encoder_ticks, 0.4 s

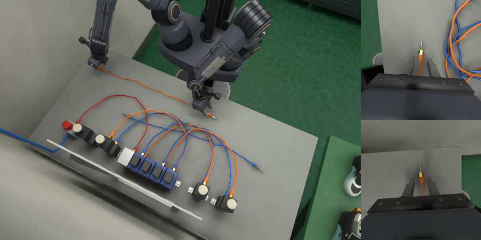R joints 4 25 -27 114 -54 34 107, 373 -455 44, 0 -39 -92, -100 -2 0, 34. L joints -29 37 -8 121 -50 50 146, 370 167 47, 5 39 -92, 99 -13 0, 34. Torso joints 525. Base. Camera 812 226 1060, -32 -15 -94, -43 90 0
2088,2336,1744,3350,1431,2430,3266,34,1719,2466,1961,3424,1480,2620,3714,34,525,0,0,2048

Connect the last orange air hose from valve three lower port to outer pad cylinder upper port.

2085,2336,1744,3351,1431,2432,3269,34,1722,2467,1959,3425,1478,2616,3712,34,525,0,0,2048
